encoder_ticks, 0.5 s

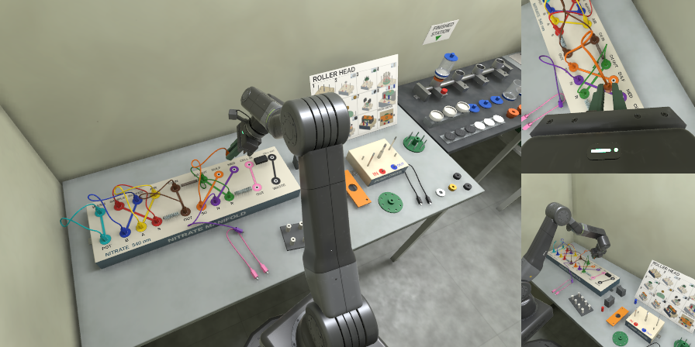R joints 18 46 68 39 62 -92, 650 -114 181, 30 49 -82, 84 -54 -2, 14. Torso joints 485. Base. Camera 58 265 1009, 45 -40 -80, -61 -79 5
2252,2575,2827,2492,2757,997,14,485,0,0,2048

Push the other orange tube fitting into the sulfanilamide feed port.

2271,2702,2783,2605,2748,829,0,485,0,0,2048
